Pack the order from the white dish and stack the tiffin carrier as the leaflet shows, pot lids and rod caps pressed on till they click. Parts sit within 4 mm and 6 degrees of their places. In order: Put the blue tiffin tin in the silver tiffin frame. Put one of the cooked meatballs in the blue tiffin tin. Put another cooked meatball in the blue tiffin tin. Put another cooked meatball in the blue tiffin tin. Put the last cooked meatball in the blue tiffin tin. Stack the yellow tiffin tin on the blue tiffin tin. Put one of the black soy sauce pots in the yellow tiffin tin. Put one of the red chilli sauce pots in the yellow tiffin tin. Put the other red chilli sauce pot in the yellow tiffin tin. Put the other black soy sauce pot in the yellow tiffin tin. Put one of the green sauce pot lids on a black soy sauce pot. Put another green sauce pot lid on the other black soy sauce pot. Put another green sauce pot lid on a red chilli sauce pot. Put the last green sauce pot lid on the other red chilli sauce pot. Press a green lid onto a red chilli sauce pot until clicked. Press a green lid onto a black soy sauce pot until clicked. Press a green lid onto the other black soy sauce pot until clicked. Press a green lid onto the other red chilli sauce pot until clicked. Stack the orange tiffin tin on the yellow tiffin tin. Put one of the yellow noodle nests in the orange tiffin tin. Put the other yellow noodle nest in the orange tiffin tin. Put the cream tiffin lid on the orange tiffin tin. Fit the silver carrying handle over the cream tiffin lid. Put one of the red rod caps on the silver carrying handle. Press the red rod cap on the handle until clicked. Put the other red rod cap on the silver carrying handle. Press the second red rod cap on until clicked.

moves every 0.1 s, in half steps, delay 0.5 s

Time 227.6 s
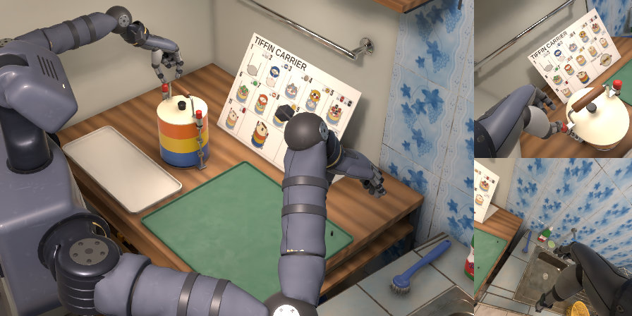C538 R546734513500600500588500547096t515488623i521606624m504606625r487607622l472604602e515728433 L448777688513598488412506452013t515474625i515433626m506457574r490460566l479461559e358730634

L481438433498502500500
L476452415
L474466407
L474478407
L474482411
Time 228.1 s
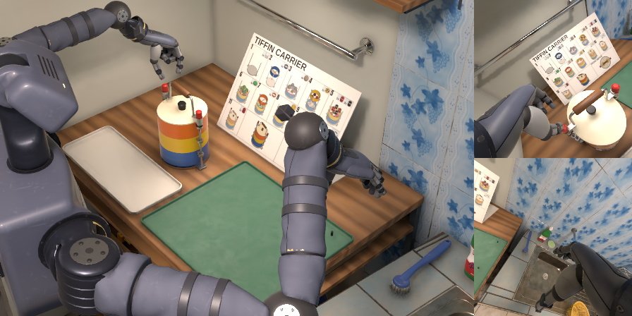C538 R546734514500600500588500547096t515488623i521606624m504606625r487607622l472604602e515728433 L448772686513598488412506452021t515479625i515428626m506457574r490460566l479461559e357728633

L478484423
L483488439
L490494462
hold
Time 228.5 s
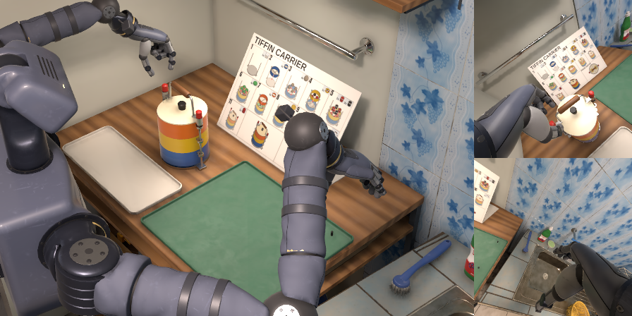C538 R546734514500600500588500547096t515488623i521606624m504606625r487607622l472604602e515728433 L443761670513598487412506453024t515480624i515426626m506457574r490460566l479461559e345723628

hold
L500500502500500500500
hold
hold
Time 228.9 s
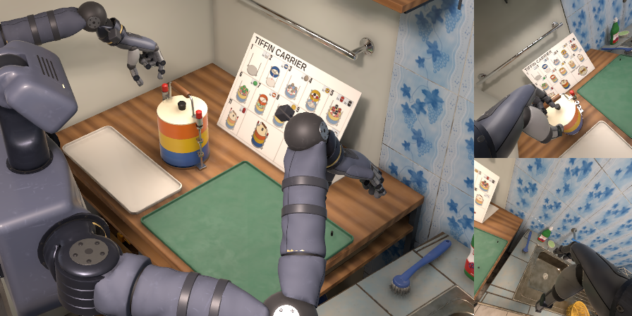C538 R546734513500600500588500547096t515488623i521606624m504606625r487607622l472604602e515728433 L438757653513598487412506453024t515480624i515426626m506457574r490460566l479461559e335718622

hold
hold
hold
hold
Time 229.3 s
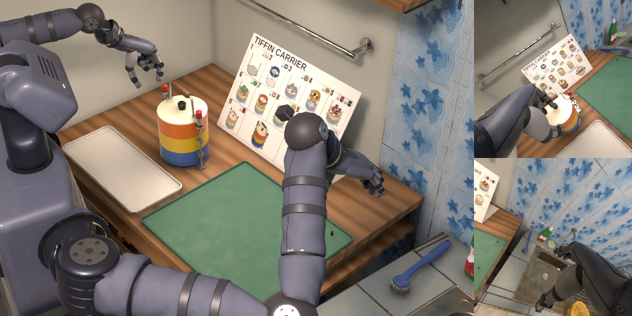C538 R546734514500600500588500547096t515488623i521606624m504606625r487607622l472604602e515728433 L438757652513598487412506453024t515480624i515426626m506457574r490460566l479461559e334718621

hold
hold
hold
hold
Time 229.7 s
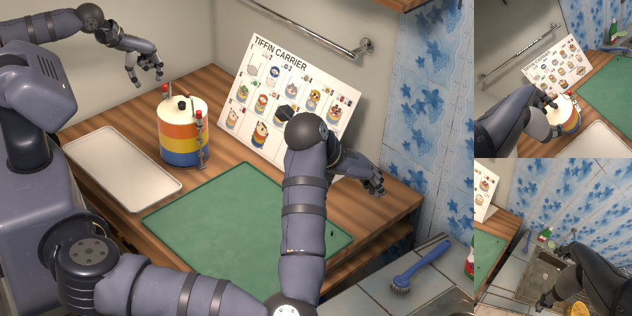C538 R546734513500600500588500547096t515488623i521606624m504606625r487607622l472604602e515728433 L438757652513598487412506453024t515480624i515426626m506457574r490460566l479461559e334718621

hold
hold
hold
hold
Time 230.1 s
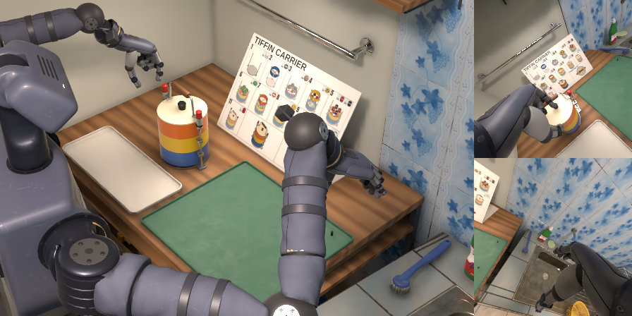C538 R546734513500600500588500547096t515488623i521606624m504606625r487607622l472604602e515728433 L438757652513598487412506453024t515480624i515426626m506457574r490460566l479461559e334718621

hold
hold
hold
hold
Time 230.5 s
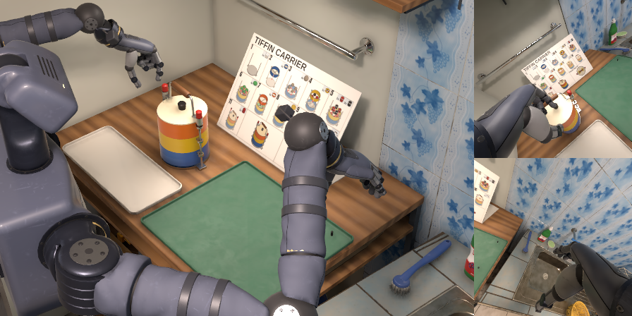C538 R546734513500600500588500547096t515488623i521606624m504606625r487607622l472604602e515728433 L438757652513598487412506453024t515480624i515426626m506457574r490460566l479461559e334718621

done
